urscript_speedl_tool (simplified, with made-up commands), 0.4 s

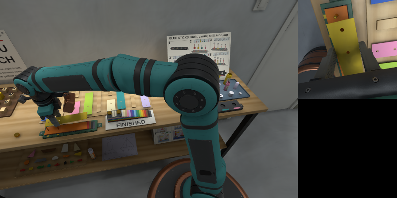R -403 592 448, 1 100 1, -26 -1 96, 44. Camera 1448, 2 71 71, 100 -2 0

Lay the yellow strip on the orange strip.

speedl(in_tool([0.018, -0.013, 0.003, 0.00, 0.00, 0.07]), a=5)
rq_move(165)
